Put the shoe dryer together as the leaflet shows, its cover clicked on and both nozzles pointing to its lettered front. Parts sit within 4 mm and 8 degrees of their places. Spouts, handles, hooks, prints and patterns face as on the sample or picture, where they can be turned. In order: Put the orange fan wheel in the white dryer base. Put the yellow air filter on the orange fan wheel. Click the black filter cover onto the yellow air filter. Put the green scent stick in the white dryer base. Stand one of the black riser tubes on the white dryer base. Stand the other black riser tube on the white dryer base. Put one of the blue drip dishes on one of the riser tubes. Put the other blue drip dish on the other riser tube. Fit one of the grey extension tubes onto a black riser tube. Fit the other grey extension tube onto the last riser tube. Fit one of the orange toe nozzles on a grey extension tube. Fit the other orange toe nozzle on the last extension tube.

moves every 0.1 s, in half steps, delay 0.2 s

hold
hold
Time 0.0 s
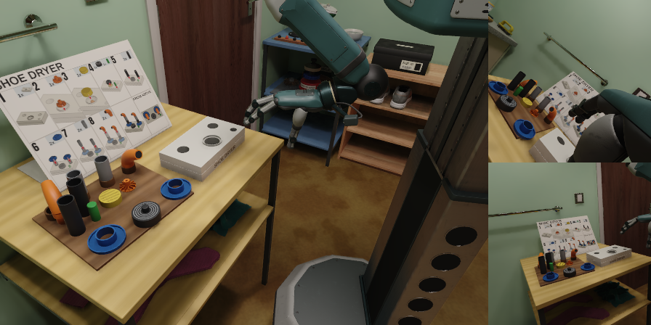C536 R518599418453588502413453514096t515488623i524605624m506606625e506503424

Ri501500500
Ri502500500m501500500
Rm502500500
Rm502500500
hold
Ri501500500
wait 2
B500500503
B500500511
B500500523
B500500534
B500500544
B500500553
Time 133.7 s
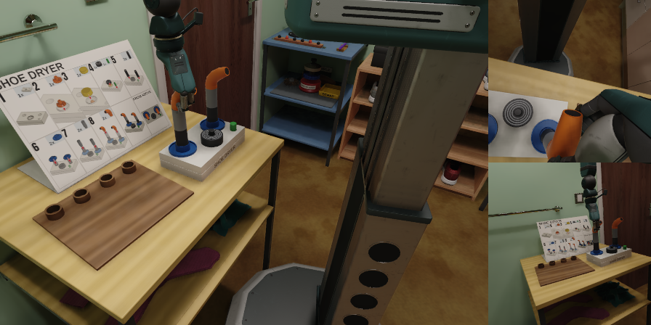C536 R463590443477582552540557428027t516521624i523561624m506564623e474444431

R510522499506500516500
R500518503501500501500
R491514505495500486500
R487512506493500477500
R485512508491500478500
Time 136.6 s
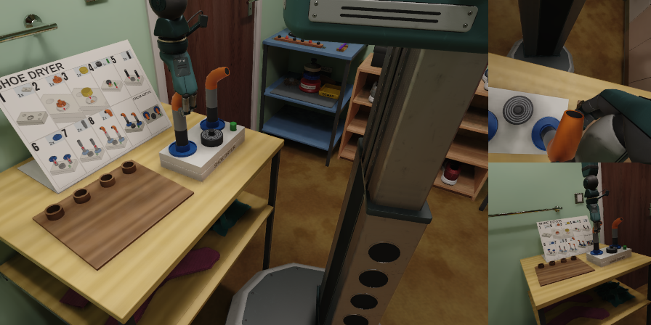C536 R464590443473580553537560429044t515517624i523576625m506575625e474444431

R520450468500492500500t500492500
R520436466500492500500
R515420484
R510412505500502500500
R503414519500506500500
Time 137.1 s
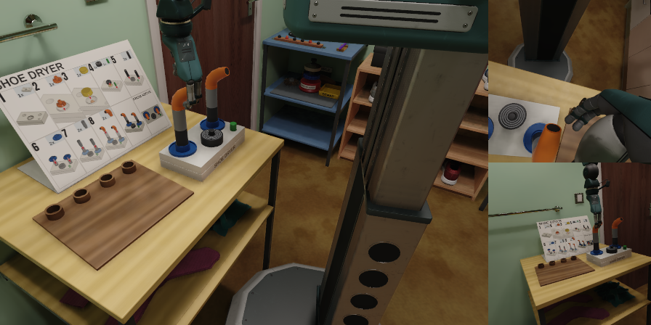C536 R467578437469580552541560431070t515505624i523589625m506589625e479433425

R500422521499508499500
R501442516
R498464510500504500500
R497484506
hold
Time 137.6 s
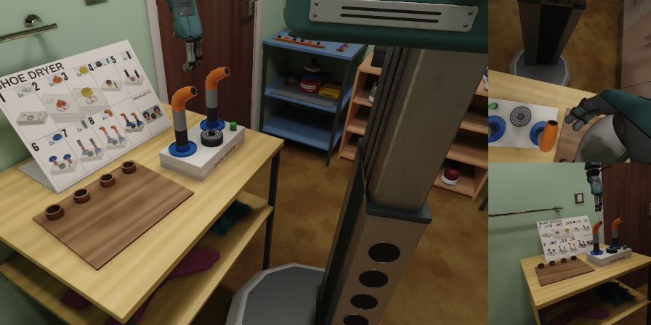C536 R468557441472580553538560429070t515504624i523589625m506589625e497415422

hold
hold
hold
hold
hold
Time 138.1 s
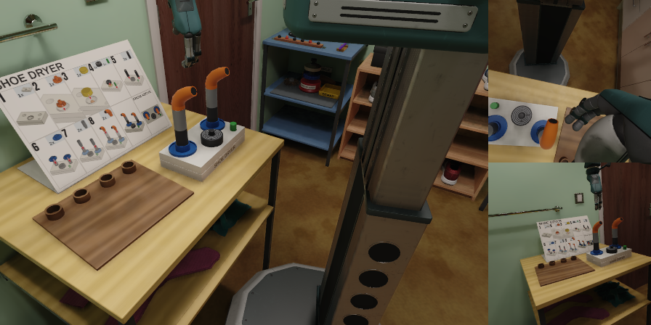C536 R468557441472580553538560429070t515504624i523589625m506589625e497415422

hold
hold
hold
hold
hold
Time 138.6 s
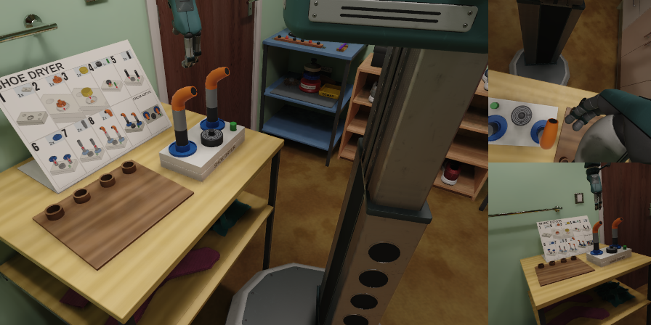C536 R468557441472580553538560429070t515504624i523589625m506589625e497415422

done
